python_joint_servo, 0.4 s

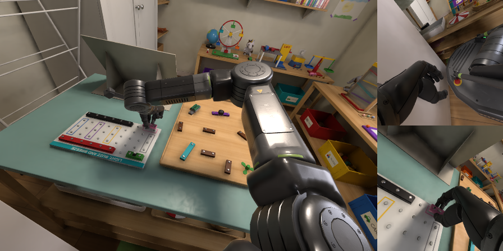R joints 114 49 -114 100 61 -87 111, 569 -330 804, 0 0 -100, 55 -84 0, 15, tips 15 31 124, 24 60 125, 6 61 125, -10 43 56, -22 42 51. L joints -54 23 1 95 128 -27 -128, 23 255 439, 5 -17 -99, -84 53 -13, 31, tips 15 -23 124, 21 -70 126, 4 -70 125, -12 -71 122, -28 -73 109. Torso joints 162. Base. Head -45 34. Camera 152 -63 1247, 47 -59 -66, -69 -71 14
right.servo_j([1.997, 0.847, -1.988, 1.744, 1.061, -1.521, 1.943])
right.gripper.move(0.015)
right.move_thumb(0.015, 0.031, 0.124)
right.move_index(0.024, 0.060, 0.125)
right.move_middle(0.006, 0.061, 0.125)
right.move_ring(-0.010, 0.043, 0.056)
right.move_little(-0.022, 0.042, 0.051)
left.servo_j([-0.949, 0.402, 0.025, 1.666, 2.229, -0.469, -2.227])
left.gripper.move(0.031)
left.move_thumb(0.015, -0.023, 0.124)
left.move_index(0.021, -0.070, 0.126)
left.move_middle(0.004, -0.070, 0.125)
left.move_ring(-0.012, -0.071, 0.122)
left.move_little(-0.028, -0.073, 0.109)
torso.move(0.162)
base.move(0.000, 0.000, 0.000)
head.move(-0.785, 0.594)

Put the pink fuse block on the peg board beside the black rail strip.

right.servo_j([1.970, 0.846, -1.994, 1.746, 1.035, -1.504, 1.961])
right.gripper.move(0.000)
right.move_thumb(0.017, 0.052, 0.117)
right.move_index(0.022, 0.049, 0.122)
right.move_middle(0.005, 0.052, 0.121)
right.move_little(-0.021, 0.042, 0.051)
